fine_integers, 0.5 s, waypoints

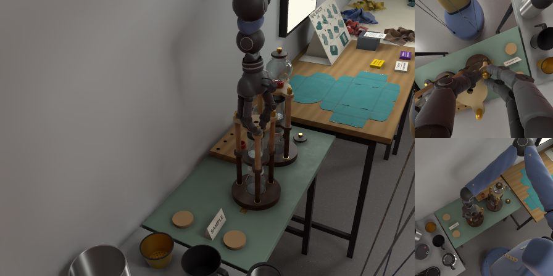R 571 64 295, -11 4 -99, 44 90 -2, 5, tips 0 -14 176, 15 15 178, -15 11 178. Base. Camera 163 998 946, 44 -70 -56, -87 -50 -7
57053,6360,29534,-6881,-29459,-142,506,0,-1445,17644,1517,1506,17756,-1517,1116,17798,0,0,0

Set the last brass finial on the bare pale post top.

57076,6297,29906,-6881,-29457,-144,1496,0,-2006,17667,1517,2046,17777,-1517,1723,17810,-2,0,-2
